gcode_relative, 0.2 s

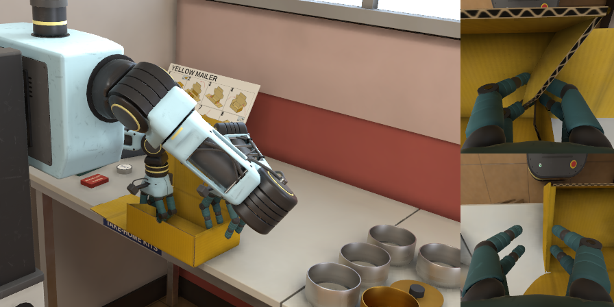R 389 -158 869, 0 1 -100, 2 100 1, 43, tips 19 -30 131, 19 30 131, -19 29 131, -19 -29 131. L 391 76 794, 0 -1 -100, 4 100 -1, 0, tips 19 -2 127, 19 -17 127, -19 -6 126, -19 9 127. Base. Camera -592 -978 1520, 72 60 -35, 65 -76 6

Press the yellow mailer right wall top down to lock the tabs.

T1 G91 G1 X0.5 Y12.5 Z3.8 A-1.4 B0.1 C0.0 S65.8
T1 M100 (thumb) 0.0 -0.1 1.0
T1 M100 (index) 0.0 5.0 0.0
T1 M100 (middle) 0.0 4.7 -0.1
T2 G91 G1 X0.4 Y-0.4 Z-0.2
